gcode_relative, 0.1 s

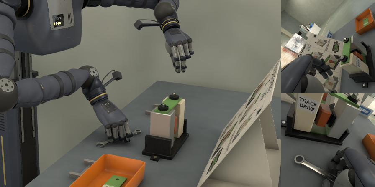R 419 -97 -3, 6 16 -98, 95 -32 0, 15, tips 17 26 107, 17 68 108, 6 44 74, -10 40 66, -21 39 60. L 515 102 200, 32 -9 -94, -60 75 -27, 32, tips 15 -23 124, 23 -70 125, 7 -70 125, -10 -41 66, -22 -39 59. Base. Camera 1103 -1195 585, -46 83 -32, 87 50 3

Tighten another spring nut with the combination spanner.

T1 G91 G1 X0.0 Y0.0 Z0.0 A0.0 B0.0 C0.0 S6.9
T2 G91 G1 X0.0 Y0.0 Z0.0 A0.0 B0.0 C0.0 S31.7
